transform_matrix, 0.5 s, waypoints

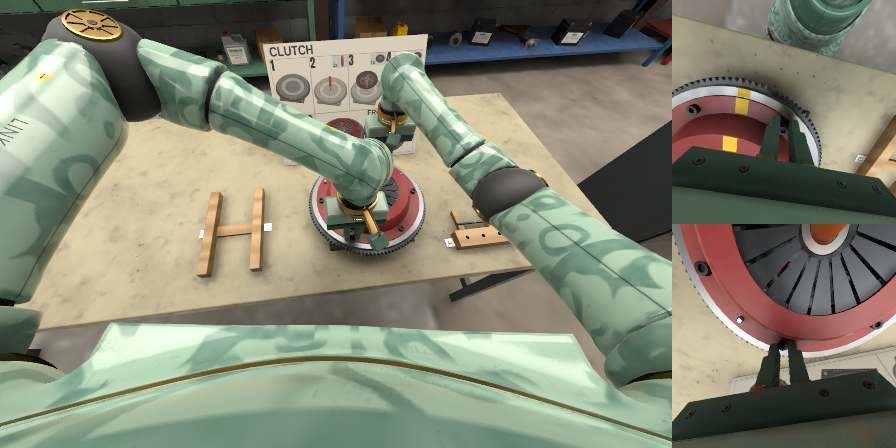R 585 -113 82, 1 0 -100, -14 99 0, 13. L 353 -29 82, 0 0 -100, -15 99 0, 13. Base. Camera 128 2 529, 49 1 -87, 2 -100 0
right matrix: -0.990 -0.144 0.007 0.585 -0.144 0.990 0.000 -0.113 -0.007 -0.001 -1.000 0.082; gripper: 0.013
left matrix: -0.989 -0.147 0.001 0.353 -0.147 0.989 0.002 -0.029 -0.001 0.001 -1.000 0.082; gripper: 0.013
base: 0.000 0.000 0.000

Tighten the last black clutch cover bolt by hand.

right matrix: -0.684 0.729 0.009 0.584 0.729 0.684 -0.005 -0.119 -0.010 0.004 -1.000 0.082; gripper: 0.000
left matrix: -0.685 0.728 0.001 0.354 0.728 0.685 0.001 -0.023 0.000 0.001 -1.000 0.083; gripper: 0.006
